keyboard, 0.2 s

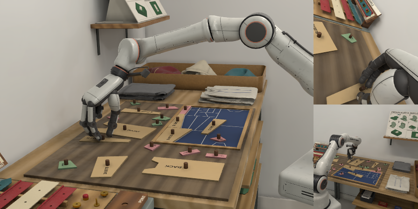R -193 467 1322, -1 100 0, -86 -1 -51, 21, tips 21 45 176, 34 87 178, 9 88 178, -14 57 94, -30 56 85. Base. Camera 503, -1 27 96, 100 3 0

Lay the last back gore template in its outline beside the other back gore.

> d1 s1
